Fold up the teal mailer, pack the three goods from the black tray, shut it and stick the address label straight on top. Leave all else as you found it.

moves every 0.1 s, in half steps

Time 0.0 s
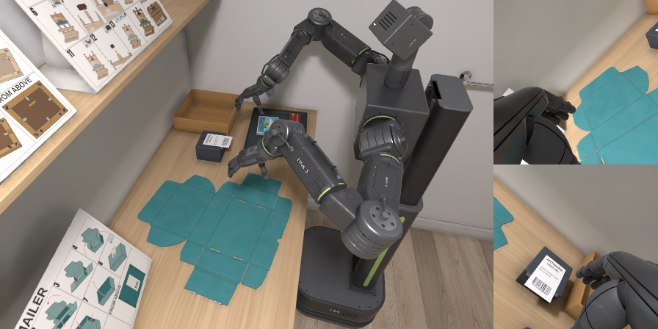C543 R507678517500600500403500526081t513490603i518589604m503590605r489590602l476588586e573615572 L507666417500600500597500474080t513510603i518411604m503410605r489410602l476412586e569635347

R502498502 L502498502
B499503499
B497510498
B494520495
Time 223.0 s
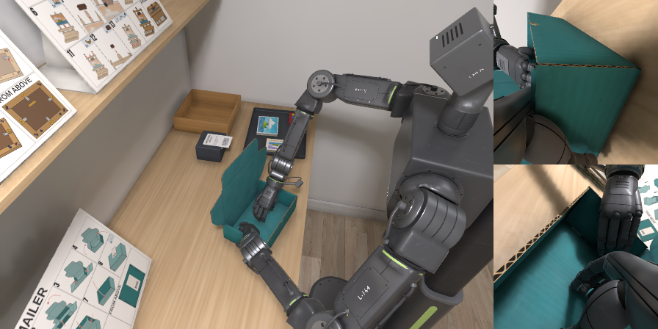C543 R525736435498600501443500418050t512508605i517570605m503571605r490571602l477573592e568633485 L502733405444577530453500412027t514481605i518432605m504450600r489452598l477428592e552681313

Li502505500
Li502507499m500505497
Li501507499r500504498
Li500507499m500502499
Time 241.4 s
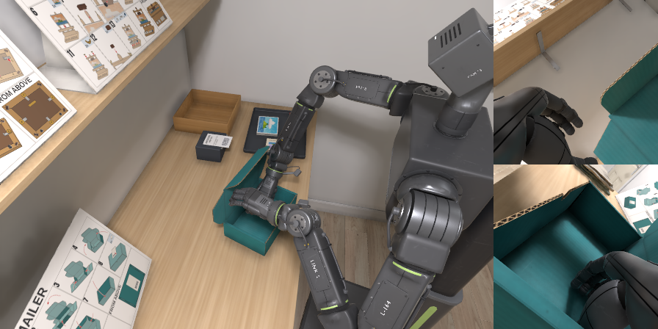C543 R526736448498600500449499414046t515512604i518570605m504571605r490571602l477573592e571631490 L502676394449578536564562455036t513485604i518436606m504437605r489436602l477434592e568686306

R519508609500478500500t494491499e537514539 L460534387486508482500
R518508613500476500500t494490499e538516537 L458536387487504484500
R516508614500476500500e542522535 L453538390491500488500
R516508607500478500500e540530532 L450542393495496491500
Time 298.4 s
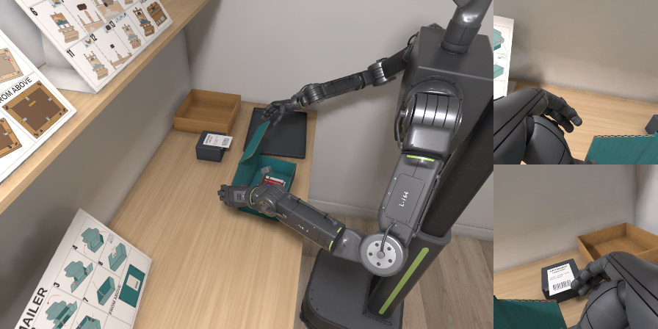C543 R527689516445562444429500571049t512508604i517568605m503570605r490569602l477569592e640652546 L496689424491561579599500511042t513488604i518433606m504433605r489433602l477431592e583656347

R503500497t500505500i500497500m500499500r500497500
Rt501515498i500493499m500496499
Rt500501500i500499500m500499500
R496504495t500504500i500497500m500497500r500493500l500494500 L499504507t500494500i500505500m500505500r500505500l500504500
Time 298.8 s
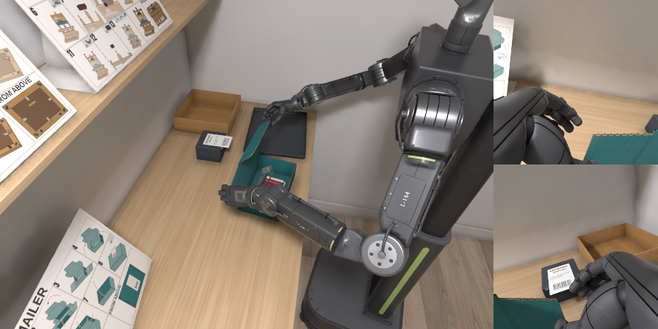C543 R527689516444562444429500571037t513516604i517564605m503567605r490568602l477569592e640652546 L496689424491561578599500511042t513488604i518433606m504433605r489433602l477431592e583657347

R488514486t500500501i500497501m500496501r500495500l500496500 L500514520
R482522477t500503500m500495500r500495500 L500522530i500506500m500505500r500505500
R478528473t500504500i500495500m500495500r500494500l500497500 L498526538t500496500i500506500m500505500r500505500l500503500
R479524476t500504500i500494500m500494500 L498522531t500496500i500506500m500505500r500505500l500504500
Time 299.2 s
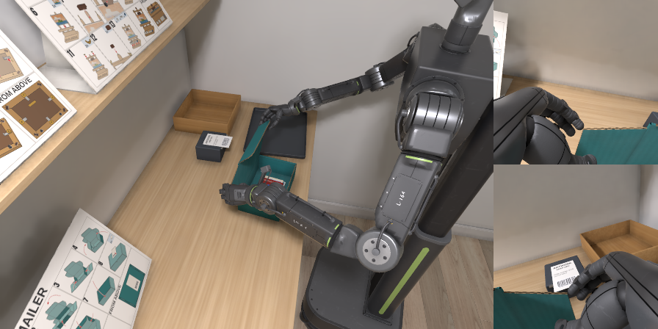C543 R524693512444562444429500570030t513519604i517560606m503562605r490560603l477564592e637655542 L495693430491561579599499511029t513482604i518441606m504439605r489439602l477436592e582660352

Ri500493500m500495500r500494500l500497500 L500514520i500507500m500505500r500505500
Rt500504500m500495500r500494500l500496500 Lt500496500i500507500m500505500r500505500l500504500
Rt500504500i500493500m500495500r500494500 Lt500496500i500507500m500505500r500505500l500504500
Rt500504500i501493500m500495500r500494500l500496500 Lt500496500i500507499m500505500r500505500l500504500
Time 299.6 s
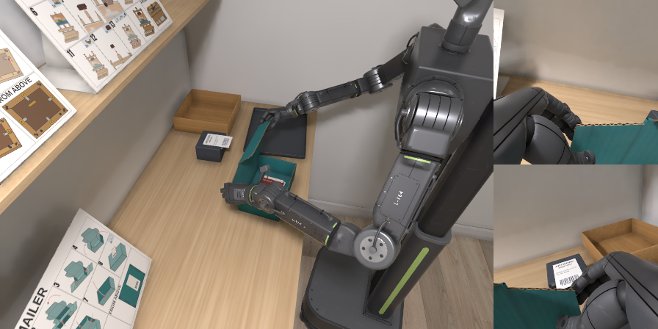C543 R523694511444562444429500571019t513523604i517552606m503556605r490553603l477560592e635657540 L495694431491561579599500511018t513477605i518449606m504445605r489445602l476441592e582661354

Rt500504500i501493500m500495500r500494500l500495500 Lt500496500i500507499m500505500r500505500l500505500
Rt500504500i500493500m500495500r500494499l500495500 Lt499496500i500506500m500505500r500505500l500506500
Rt500504500i500493500m500495500r500494499l500494500 Lt499496500i500505500m500505500r500505500l500506500
Rt500505500m500494500r500494500l500494500 Lt500495500i500505500m500505500r500505500l500506500
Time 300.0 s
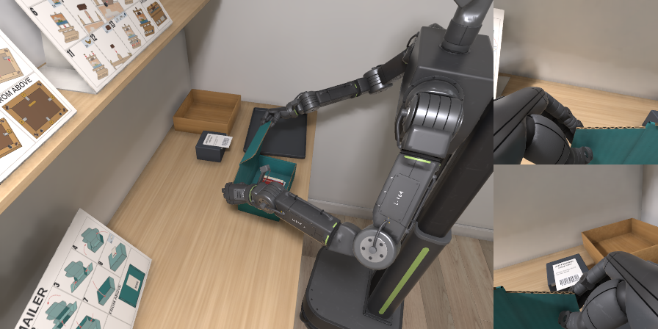C543 R523694511444562444429500571008t513527605i518545606m503550606r490546602l477554592e635657540 L495694431491561578599500511007t512473605i518455606m504451605r489451602l476447592e582661354

Rt500505500i500496499m500494500l500494500 Lt500495500m500505500r500505500l500506500
Rt500503500m500494500r500497500l500494500 Lt500495500m500505500r500505500l501506500
Ri500497499m500499499r500497500l500493500 Lt500499500r500505500l501507500
Rt500507498i499494498m500499499r500495500l500491500 Lt501495498i499504499m500501499r500507500l500508499
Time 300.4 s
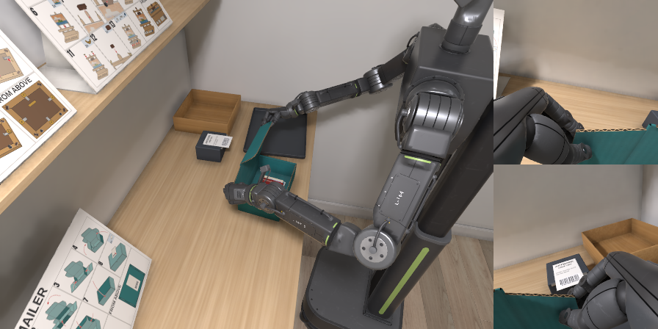C543 R523694511444562444429500571003t513528605i518542605m503545606r489542603l477546592e635657540 L495694431491561578599500511003t512471605i518457606m504454606r489456603l477455592e582661354

Rt501512496i499492497m500499498r500496499 Lt501490496i499506498m500501498r500502499
Rt501514495m500498498 Lt502486495i499507497m500502498r501503499
Rr501496498l500498499 Lr501504498
Rt502513495 Lm500503499r501503498
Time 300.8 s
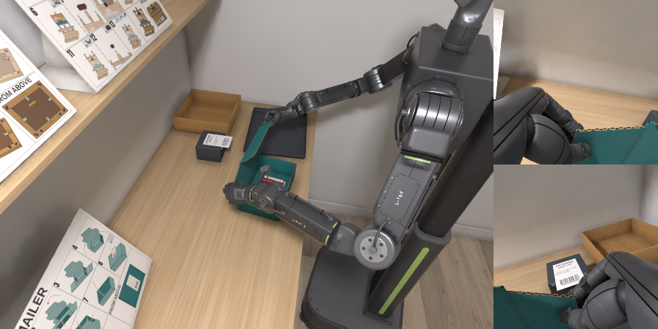C543 R523694511445562444429500570001t512529605i518540605m503545604r489541603l477540592e635657540 L495694431491561578599500511000t512470604i518459605m504455605r489457603l476459591e582661354

Rm501499500 Lr501504498
R504500498500502500500 L504498500500498500500
R510500494500514500500e509518481 L513498501500486500500
R518498486500528500500e521538457 L522498501500472500500
R525498481499538503500e527552435 L529498503501462502500
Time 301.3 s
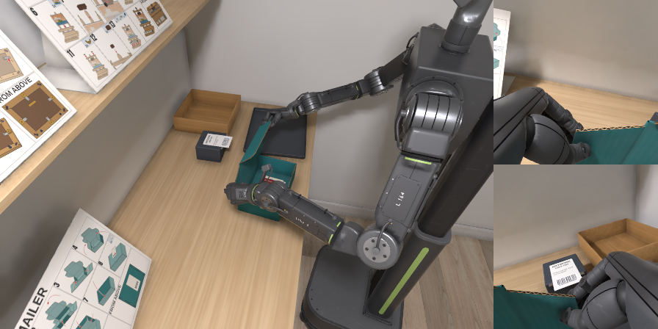C543 R524694510441562448434500575000t513529604i518540605m504545604r489541603l477540592e637659538 L496694431486562577598500518000t512469604i518459605m504455605r489457603l476460591e587665358

R525498477499544503500e526556422 L535498505501458502500
R524498470499546503500 L539498510500456500500
R524496464498544501500 L542498513502456499500e592538611
R523496456498540501500 L545498520502458499500e580526599
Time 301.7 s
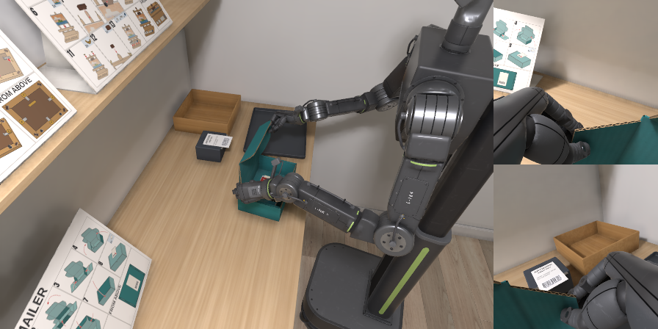C543 R528694507430562465455500589000t513531604i518541605m504545604r489541603l477540592e641668525 L501694431467562571591500541000t513468604i518458605m504455605r489457603l476460591e603674374

R520496448499536503500 L548498527502464499500e569514582
R515496444499526503500 L544496533500474500500t501490497i499509497e552508563
R509496444499518503500t501510497 L540496538500482500500e536502545
R504496446500512500500 L531498539501488502500r500499500e521500528
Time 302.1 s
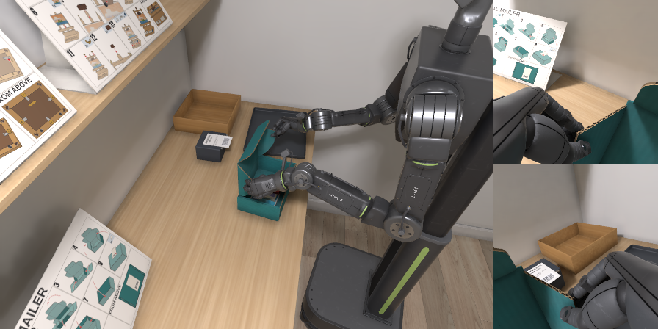C543 R530694500425562477471500596000t514531604i518543606m504544604r490538601l477540592e641673512 L508694435455562565582500557000t514468604i518456606m504456605r490461601l476460591e613676385

R501500452500508500500 L530502535503492501500e512500512
R516510461 L537512521e515496489
R535522466 L547522504500498500500t497489496i499509497e524492468
R551536472t497511496i499490496 L555536492e525488451
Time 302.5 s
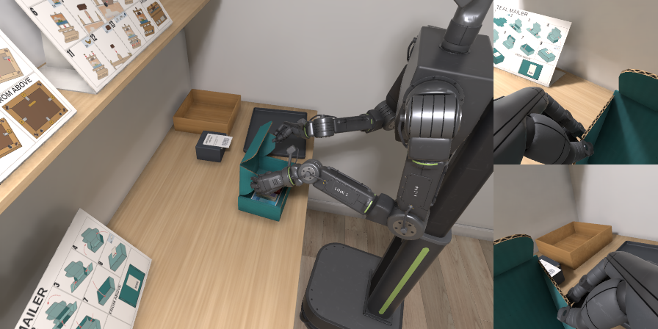C543 R532695493424562481475500597002t515529605i518544606m504544604r490538601l477540592e642675506 L514695439452561563580500560001t515470605i519455606m504457604r490459601l476460591e617675385

R555546475 L557546487e522486439
R550556479 L554556484e513486438
R543558484 L544560486e507486443
R528546488 L529546492e501490461
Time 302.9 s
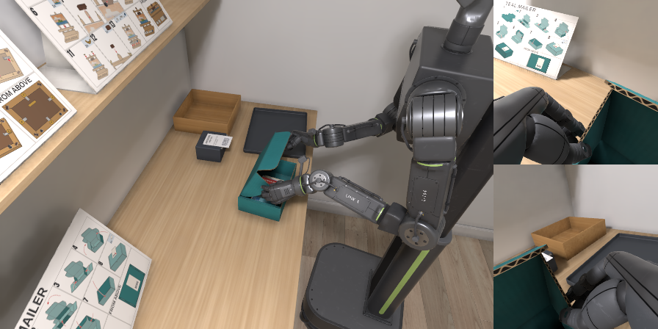C543 R541703490423561481475500597003t513530604i519545606m504544604r490538601l477540592e650675505 L523703436452561563579501561001t513470605i519454607m504457604r490459601l476460591e620673375

R515526494 Le497496477
L505512502
Rt501510497m500499500
Lt502489496i498512496
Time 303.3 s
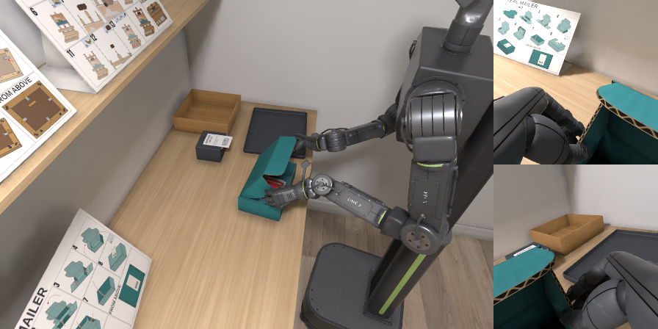C543 R543706490423561480475500597003t512529604i519545606m504544604r490538601l477540592e652675505 L524706435452561563580501561002t511470605i519454607m504457604r490459601l476460591e620672373

hold
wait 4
Lt501490497i498510497
Lt500496499i499504499
Lt500501500i500499500
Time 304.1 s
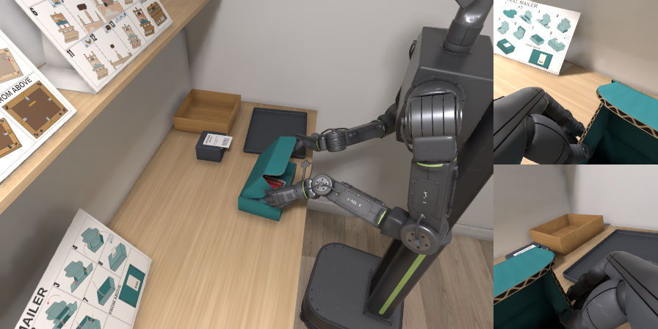C543 R543706490424561480475500597003t512529604i519545606m504543604r490538601l477540592e652675505 L524706435452561563580500560002t513471605i519454606m504457604r490459601l476460591e620672373

Rt502511497i498487495 Lt500501500m500499500r500499500l500499500
R498502496500500500500 Lt500501500i500498501m500497500r500497500l500497500
Lt500501500i500496501m500496500r500496500
R498502496 Lt500504499i500493500m500494500r500494500l499495500
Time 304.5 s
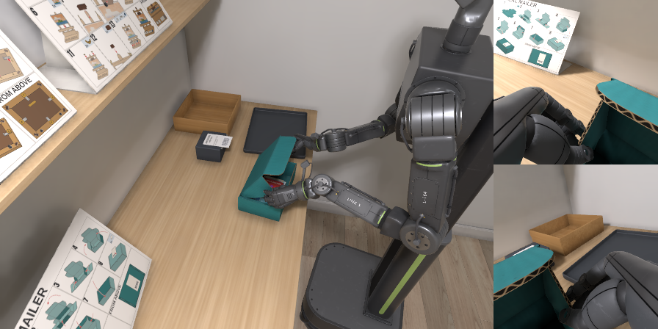C543 R543706490423561481475500597003t514529605i519545606m504543604r490538601l477540592e652675504 L524706435453561563580500560007t513473605i519452607m504455604r490457601l476457591e620672372

Lt500509500i500487499m500489501r500490500l500484500
Lt500514500i499483497m500488501r500487501l500480501
Lt500514500i498479494m500485501r500484501l501483501
Lt500509499i498481493m500488500r500488501l500489500
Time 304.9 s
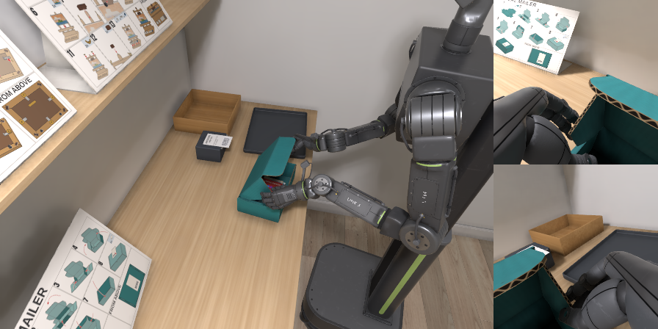C543 R543706490423561481475500597002t514530605i519545606m504543604r490538601l477540592e652675504 L524707435453562563580500560034t513485605i518435605m504442605r490443602l476439592e620672372

Lt500503499i499493498m500491500r500490500l501493499
Li500503502
Lt500499500i500508503
Li500506502
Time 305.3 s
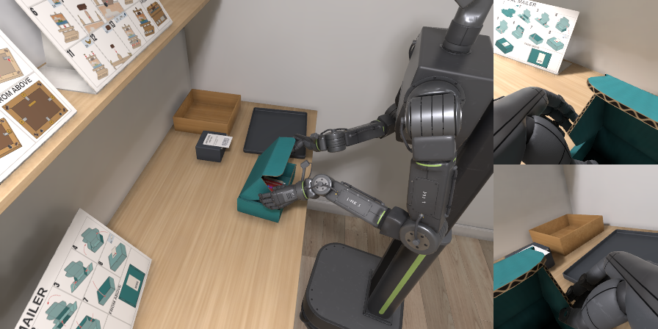C543 R543706490423561481475500597002t514530605i519545606m504543604r490538601l477540592e652675504 L524707435453562563580500560044t513488604i517430604m504433605r490434602l477432591e620672372

hold
L503498497i500501501
L518480480
L533458456
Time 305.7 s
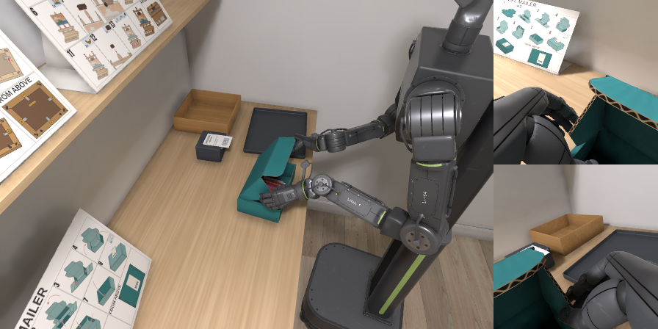C543 R543706490423561481475500597002t514530605i519545606m504543604r490538601l477540592e651675504 L525706435453562563580500560042t513488604i517433605m504433605r490433602l477432591e621672371

L536446441499512503500
L529446440495526504500
L520450448492538506500
L515450457488542507500e450426371
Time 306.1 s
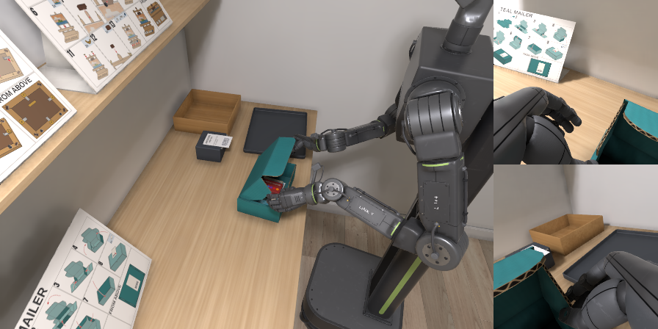C543 R543706490423561481475500597002t514530605i519545606m504543604r490538601l477540592e651675504 L530697425459562567587503550042t513488604i517433606m504433605r490433602l477432591e621664355

L512450471483542507500
L509450485479540507500
L505450502473536507500
L502452516469532509500
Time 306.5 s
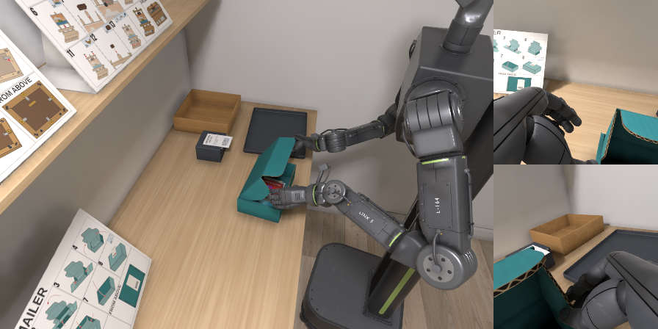C543 R543706489423561481475500597002t514530605i519545606m504543604r490538601l477540592e651675504 L532689421473569567596512527042t513488604i517433606m504433605r490433602l477432591e610652338

Rt501510497i497487495 L499452529466528508500
L496454536464526508500
L496456543462524507500
L496458547460522508500
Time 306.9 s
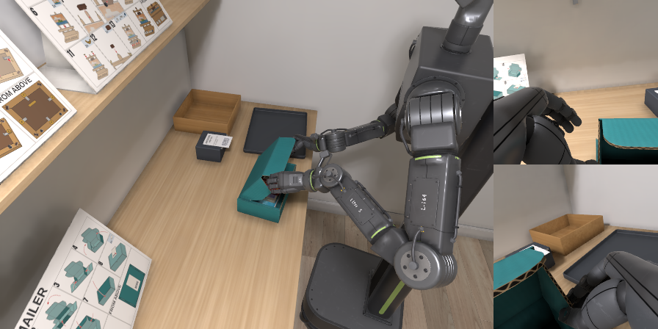C543 R543706489423561481475500597001t514530605i517544606m504543604r490538601l477540592e651675504 L532681427478581555598520509042t513488604i517433606m504433605r490433602l477432591e595649336

L497460555458522509500e416524544
L498464564459522511500e422538563
L500470578460520513500e428552587
L504476592460520514500e440562610
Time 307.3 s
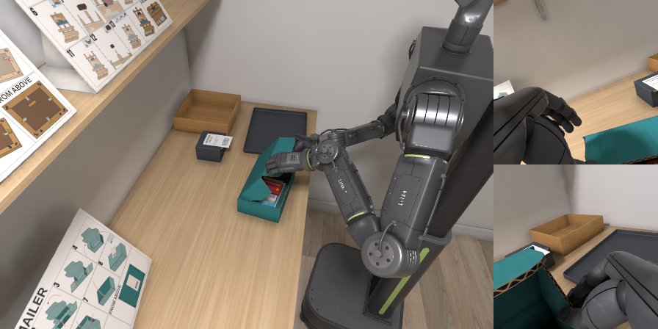C543 R543706489423561481475499597001t514529605i517543606m504543604r490538601l477540592e651675504 L531676436478591536596527491042t513488604i517433606m504433605r490433602l477432591e582655346

L507484610464518517500e491590649
L510494622466518518500e543604681
L514504631470514521500e568592688
L515510630472512521500e561560672
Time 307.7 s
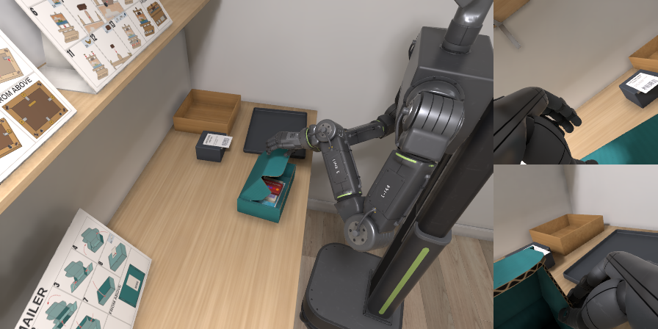C543 R543706489423561481475500597001t514529605i517543606m504543604r490538601l477540592e652675504 L532675455471594520591533476042t513488604i517433606m504433605r490433602l477432591e585671374

Rt499510497 L511510599481508517500e537530619
L508504555
L503502518498502505500
hold
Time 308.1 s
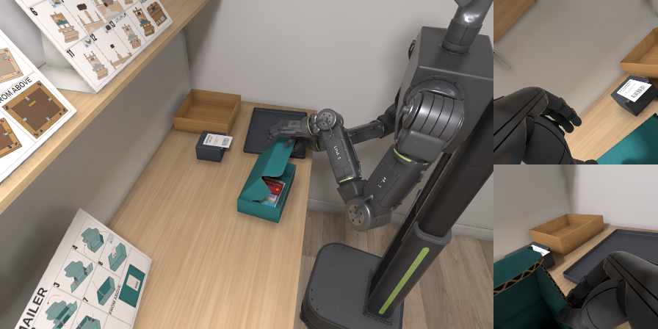C543 R543706490423561481475500597001t514529605i517542605m504543604r490538601l477540592e651675504 L533676468465593512588537470042t513488604i517433606m504433605r490433602l477432591e589675389

hold
hold
hold
hold
L500500496
